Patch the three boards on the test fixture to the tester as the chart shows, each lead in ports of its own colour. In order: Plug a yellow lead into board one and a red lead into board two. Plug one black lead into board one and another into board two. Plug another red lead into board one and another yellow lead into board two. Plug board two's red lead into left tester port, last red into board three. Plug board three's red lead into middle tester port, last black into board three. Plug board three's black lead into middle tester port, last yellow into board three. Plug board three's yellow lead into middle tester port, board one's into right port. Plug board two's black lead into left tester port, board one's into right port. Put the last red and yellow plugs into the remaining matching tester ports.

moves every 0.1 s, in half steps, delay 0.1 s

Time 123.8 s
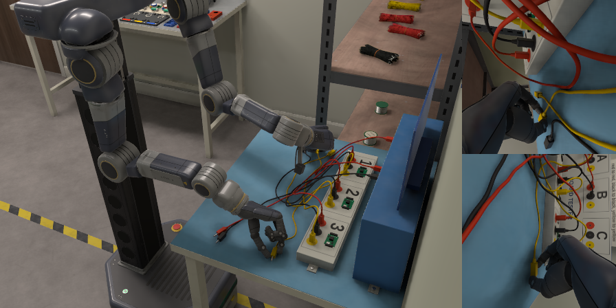C536 R515721446522574437594500533007t515530624i516562625m506543574r490540566l479540559e414692505 L557721550497574567400500496000t515464623i516440624m506457571r490460564l479460558e481685574

R502500503500518500500i499500500 Lt500501501i500501500m500500497
R505500504500526500500 Lt499505502i499498501m500500497r500500497l500500498
R506500506500530500500i500501501 Lr499499498l499499499
R505500504500534500500i500501501 Lt500503500i499497500m500500501r499499500l499500500
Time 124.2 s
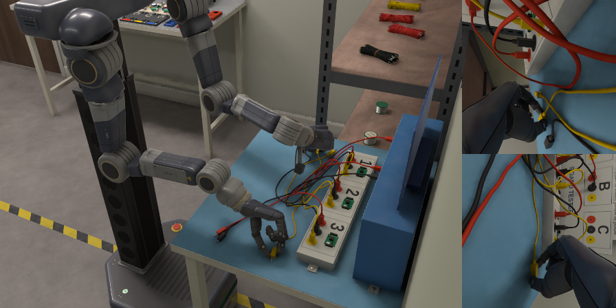C536 R515721446511575435598500517007t515530624i515562625m506543574r490540566l479540559e415692504 L557721549498574567400501496002t515465624i516440625m506456568r490460560l479460555e481685574

R506498506500534500500i500501500 Lt501500500i500499500m500500503r500500502l500500502
R505500504498534501500 Lt501502500i500498500r500500503
R505500504500536500500i499502500 Lm500500503r500500503l501500502
R505500504500536500500 Ll501500502
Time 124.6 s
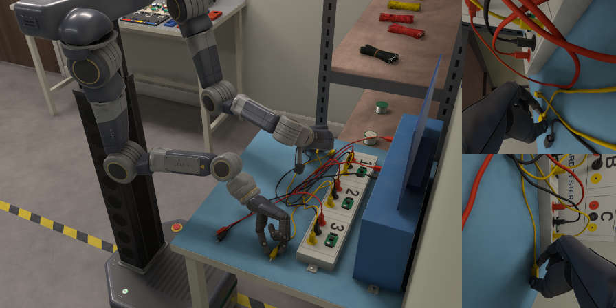C536 R516721447494574433600501492007t515530624i515563625m506543574r490540566l479540559e420691503 L557721550497574567400500496004t515467624i516440624m506456570r490459562l478460556e481685574

R505500504500534500500 Lm500500502r500500502
R505500504500532500500 L498500501
R504500503500526500500 Lt501500500i500499501
R503500501500518500500 Li500500501m500500499r500500499l500500499
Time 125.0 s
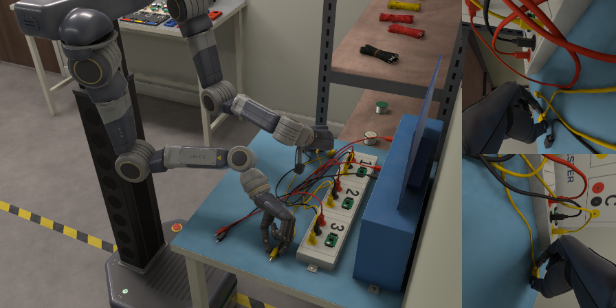C536 R517721448479574437595501470008t515530624i515563625m506543574r490540566l479540559e426690503 L557721550497574567400500496004t515467624i516439624m506457572r490459564l479460558e481685574

R501500502500512500500 Lt501499500i500501500m500500498r500500498
Li500499500
Lt500501500l500500499
hold
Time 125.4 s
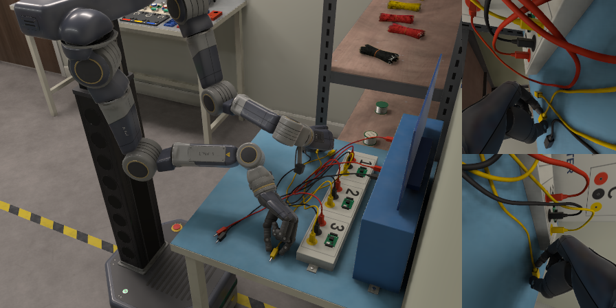C536 R517721448473574439592501460008t515530624i515563625m506543574r490540566l479540559e430690503 L557721549497574567400500496004t515467624i516440625m507456571r490459563l479460557e481685574

Ri500501501
Rt500505500i500496500 Lt500495499i500504499m500500501r500500501l500500501
Ri500495500 Lt501490498i501508498m500500499r500500499l500500499
Rt500505500i501494500 Lt501487497i501511497m500500497r500500497l501499498
Rt500505500i501493500 Li502511497
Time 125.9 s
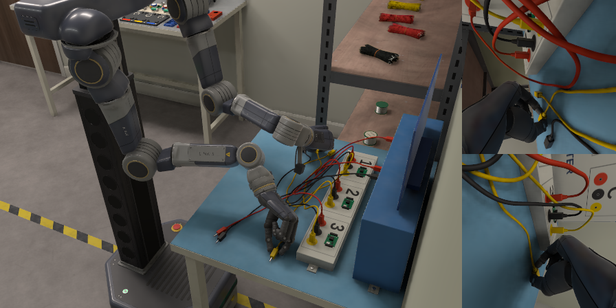C536 R517721448473574439592500461003t515534624i515562626m506543574r490540566l479540559e430690503 L557721550497574567400500496000t515464623i516441624m507456570r490459562l478460556e481685574

R496500500500500500500i501492499 Lm500500497r500500497l501499498
Rt500501500i501490499 Lm500500497r500499497l500500498
Rt501504498i502491497 Li502511496m500500497l500500498
Rt501510496i502488495m500500497r500500498l500500498 Lm500500497r500499498l500500498
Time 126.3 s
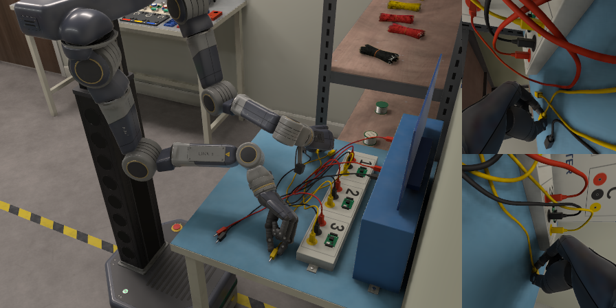C536 R517721448474574439592500461001t515535625i516558627m506543574r490540566l479540559e430690503 L557721549497574567400501496000t515463623i516441625m507456566r490459558l479459553e481685574

Rt502516494i503486494r500500497
Rm500500497l501500497
Rt502514496m500500497r500500497 Lm500499499r499499499l500499499
Rt502513496m500500497r500500497l501500498
